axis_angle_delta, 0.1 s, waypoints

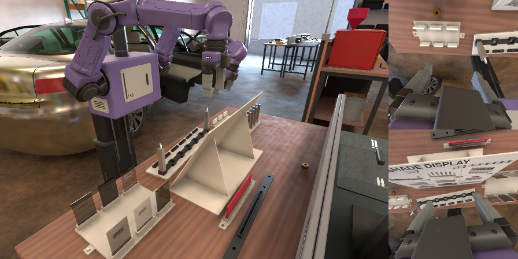R 560 -99 338, 0 0 -100, 0 -100 0, 94. L 438 289 222, -33 7 -94, -25 -97 1, 94. Base. Camera 837 -738 537, -43 78 -45, 88 48 -1

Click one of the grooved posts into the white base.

right position: 0.0 0.1 0.0
left position: 3.3 -7.4 -4.3; rotation: -0.02 0.23 -0.97 13.2
base: 0.0 0.0 0.0
